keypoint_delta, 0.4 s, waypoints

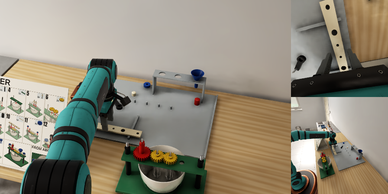R -137 890 965, 1 100 0, -27 0 -96, 44. Base. Camera 1801, 0 62 78, 100 0 0

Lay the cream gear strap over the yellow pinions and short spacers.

R502521499500501501500501501 B500500500
